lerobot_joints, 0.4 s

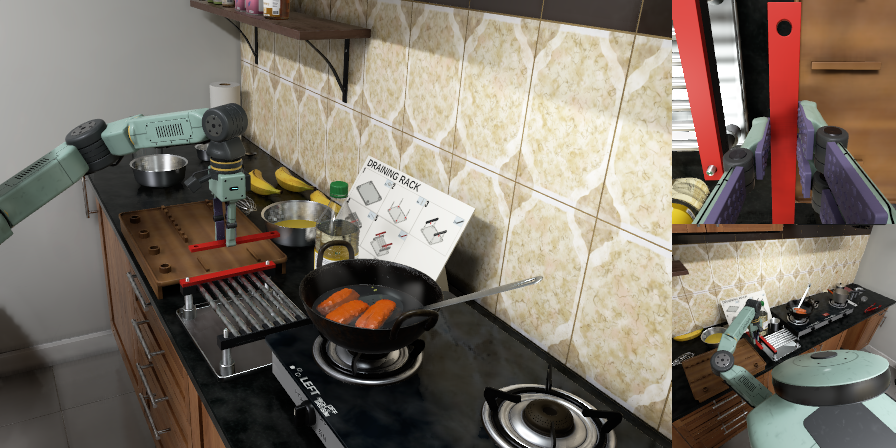R joints -31 111 78 83 70 104 122, 746 -128 132, 0 0 -100, -2 100 0, 19. Torso joints 572. Base. Camera 364 -1334 699, 43 81 -39, 89 -46 4
{"j1.pos": -31.1, "j2.pos": 111.1, "j3.pos": 77.6, "j4.pos": 82.8, "j5.pos": 69.7, "j6.pos": 104.2, "j7.pos": 122.3, "grip.pos": 16, "t1.pos": 572.5, "forward.pos": 0.0, "left.pos": 0.0, "turn_left.pos": 0.0}

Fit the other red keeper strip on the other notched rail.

{"j1.pos": -13.6, "j2.pos": 112.3, "j3.pos": 81.4, "j4.pos": 74.6, "j5.pos": 70.0, "j6.pos": 103.5, "j7.pos": 113.3, "grip.pos": 9, "t1.pos": 572.5, "forward.pos": -0.1, "left.pos": 0.1, "turn_left.pos": 0.0}
